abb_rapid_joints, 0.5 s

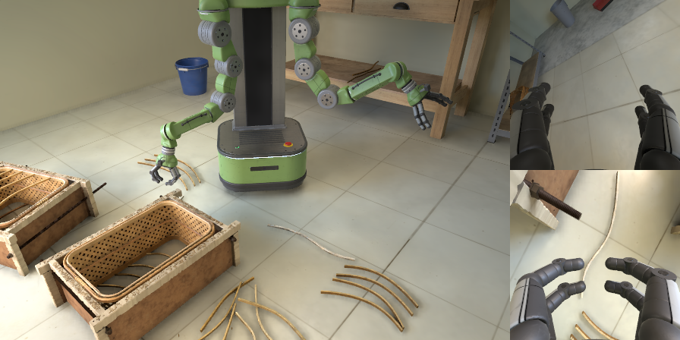R joints 52 -23 26 81 24 -79 74, 303 -478 165, 20 -23 -95, -27 -95 17, 27, tips 19 -21 130, 18 21 130, -18 21 131, -18 -22 131. L joints 60 8 21 96 27 -89 77, 381 719 479, 39 66 -64, 47 -74 -48, 126, tips 18 74 147, 18 -74 147, -18 -74 147, -18 74 147. Torso joints 203. Camera 1859 -123 1130, -86 4 -51, 6 100 -3
T_ROB_R: MoveAbsJ [52.3,-23.0,26.5,81.1,23.5,-78.8,74.3], vmax, fine, tool0;
T_ROB_R: g_MoveTo 26.5;
T_ROB_R: Set_thumb [18.7,-21.2,130.4];
T_ROB_R: Set_index [18.4,21.3,130.3];
T_ROB_R: Set_middle [-18.4,20.8,130.5];
T_ROB_R: Set_ring [-18.4,-21.5,130.6];
T_ROB_L: MoveAbsJ [60.1,8.4,21.1,95.7,26.6,-89.5,77.4], vmax, fine, tool0;
T_ROB_L: g_MoveTo 126.1;
T_ROB_L: Set_thumb [18.4,74.0,146.6];
T_ROB_L: Set_index [18.4,-74.1,146.5];
T_ROB_L: Set_middle [-18.4,-74.1,146.5];
T_ROB_L: Set_ring [-18.4,74.0,146.6];
Set_torso [203.1];

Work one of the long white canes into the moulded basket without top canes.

T_ROB_R: MoveAbsJ [57.7,-19.1,20.2,69.4,20.2,-72.8,85.0], vmax, fine, tool0;
T_ROB_R: g_MoveTo 26.6;
T_ROB_R: Set_thumb [18.7,-21.1,130.3];
T_ROB_R: Set_index [18.4,21.6,130.4];
T_ROB_R: Set_middle [-18.4,20.5,130.4];
T_ROB_R: Set_ring [-18.4,-22.1,130.0];
T_ROB_L: Set_ring [-18.4,74.1,146.5];
